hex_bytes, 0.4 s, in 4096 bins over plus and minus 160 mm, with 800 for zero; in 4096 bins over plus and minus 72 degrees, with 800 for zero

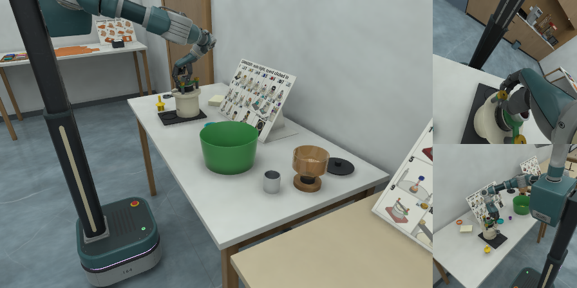R -176 393 1350, -12 99 -3, -98 -12 -13, 17, tips 15 32 124, 24 65 125, 5 64 125, -10 40 62, -21 40 56. Base. Camera 1333, -2 48 88, 100 4 0

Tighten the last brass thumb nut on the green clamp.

81780E7F9804774CFAF9F8008008008008008008008008008018007DC7FB7FD7EC800800800
